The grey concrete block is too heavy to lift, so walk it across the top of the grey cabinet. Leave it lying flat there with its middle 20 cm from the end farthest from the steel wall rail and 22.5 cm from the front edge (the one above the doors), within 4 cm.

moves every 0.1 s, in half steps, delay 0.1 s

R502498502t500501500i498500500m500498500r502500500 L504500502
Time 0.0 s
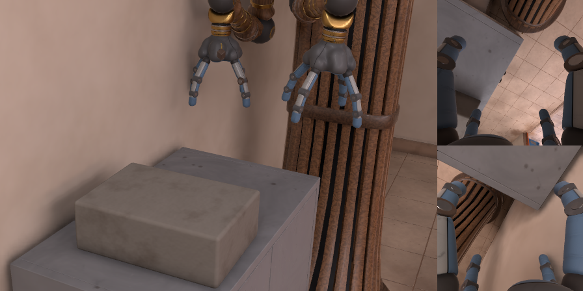C522 R507635680500600496428503570195t500390679i609500679m500609679r391500679e542603773 L573623617493600502567503574195t500610679i610500679m500390679r390500679e573571718

Rt500505501i492500502m500492502r508500502
Rt500528508i482500505m500482505r518500505
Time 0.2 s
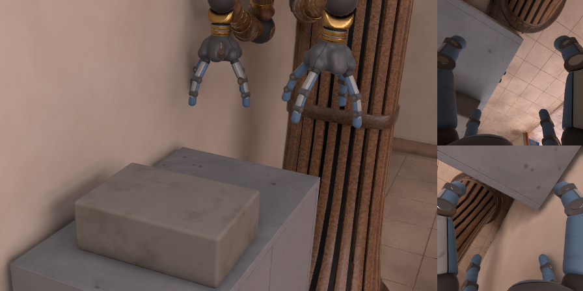C522 R507635680500600496428503570195t500392679i607500679m500607679r393500679e542603773 L573623618493600502567503574195t500610679i610500679m500390679r390500679e573571718

R504500500t500528508i482500505m500482505r518500505 L502498500
Rt500528506i482500504m500482504r518500504
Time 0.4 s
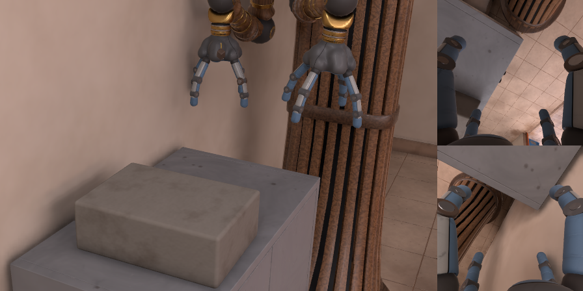C522 R507635680500600496428503570163t500412686i595500683m500595683r405500683e542603772 L573623618493600502567503574195t500610679i610500679m500390679r390500679e573571718

Rt500532501i482500503m500482503r518500503
Rt500536496i482500502m500482502r518500502
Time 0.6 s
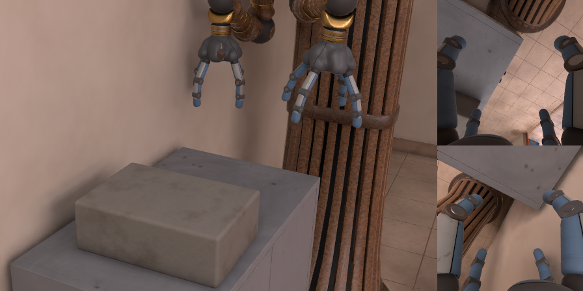C522 R507635680500600496428503570138t500428687i585500685m500585685r415500685e542603772 L573623617493600503567503574195t500610679i610500679m500390679r390500679e573571718

Rt500536493i483500501m500483501r518500501
Rt500534489i484500501m500484501r518500500
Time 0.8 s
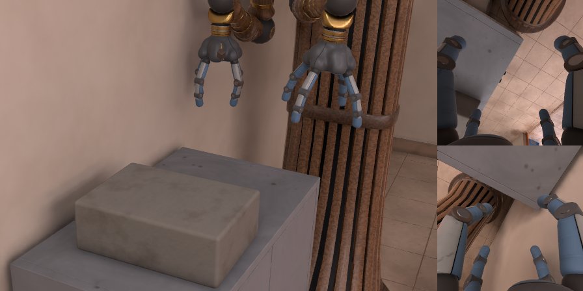C522 R507635680500600496428503570101t500453684i574500686m500574686r426500686e542603772 L573623617493600503567503574195t500610679i610500679m500390679r390500679e573571718

Rt500532485i486500500m500486500r518500499
Rt500529485i487500501m500487501r518500499
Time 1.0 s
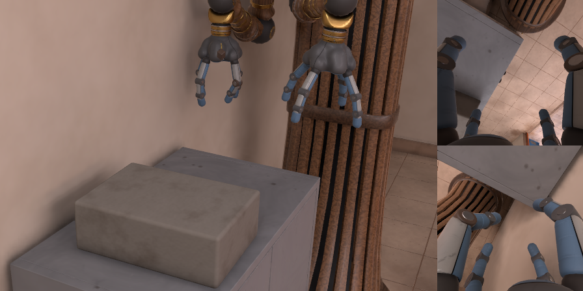C522 R507635680500600496428503570072t500474676i566500686m500566686r437500686e542603772 L573623617493600503567503574195t500610679i610500679m500390679r390500679e573571718

Rt500523487i487500500m500487500r518500497
Rt500519490i488500500m500488500r518500497
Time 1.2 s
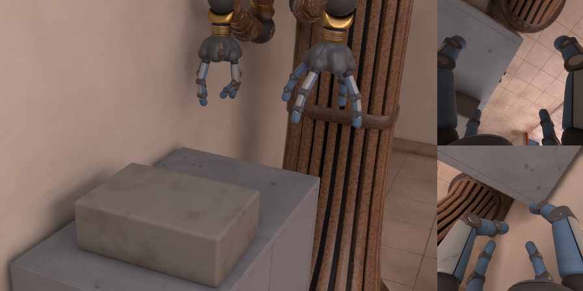C522 R507635680500600496428503570048t500491667i558500687m500558687r447500685e542603772 L573623617493600503567503574195t500610679i610500679m500390679r390500679e573571718

Rt500517490i487500499m500487499r517500496
Rt500516490i487500499m500487499r517500495
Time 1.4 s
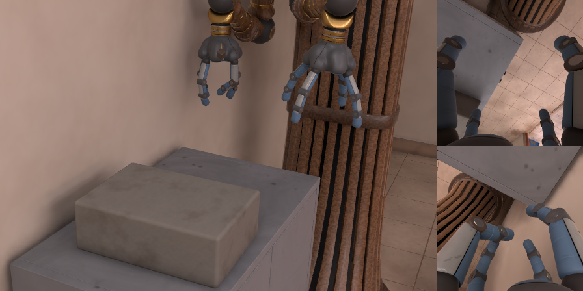C522 R507635680500600496428503570029t500502661i551500686m500551686r458500682e542603772 L573623617493600503567503574195t500610679i610500679m500390679r390500679e573571718

Rt500517483i488500499m500488499r517500494 Lt500500499i498500500m500502500r502500500
Rt500518479i488500499m500488499r516500494 Lt500483505i482500505m500518505r518500505
